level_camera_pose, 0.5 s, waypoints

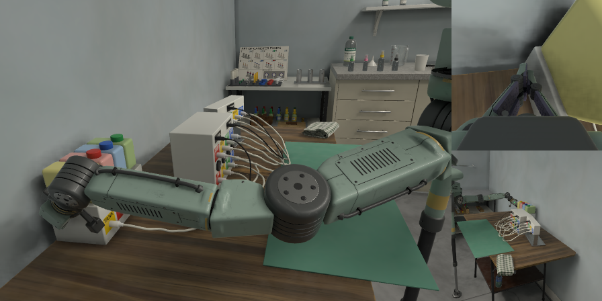R -397 391 590, -56 64 53, 45 -31 84, 0. Base. Camera 1229, -1 37 93, 100 4 0
R401598398444564553545469584000 B500500500

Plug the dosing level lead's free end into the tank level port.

R402598402 B500500501
